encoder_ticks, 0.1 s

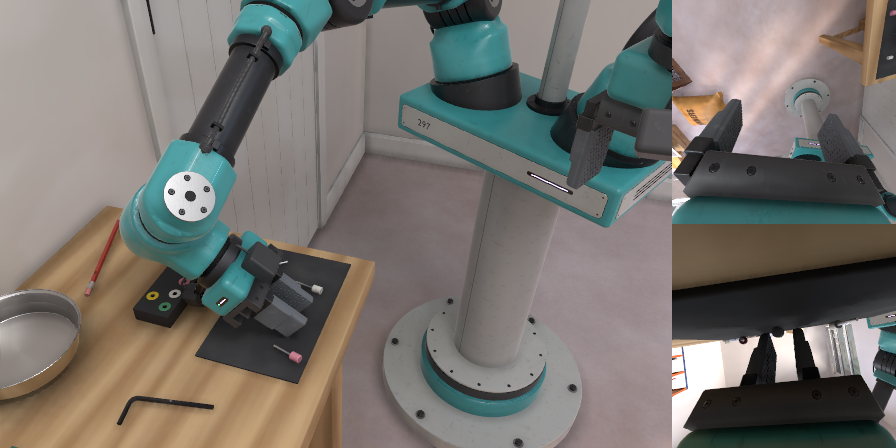R joints -16 76 46 28 82 65, 697 96 27, -47 60 -65, -79 -61 2, 24. L joints 1 19 98 -22 64 9, 572 387 293, 0 0 -100, 0 -100 0, 94. Camera 982 490 538, -53 -59 -61, -74 67 0
1861,2917,2575,2364,2982,2786,24,2057,2267,3166,1793,2776,2155,94

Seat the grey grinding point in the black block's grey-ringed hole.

1860,2915,2576,2363,2982,2788,24,2057,2267,3166,1793,2776,2155,94
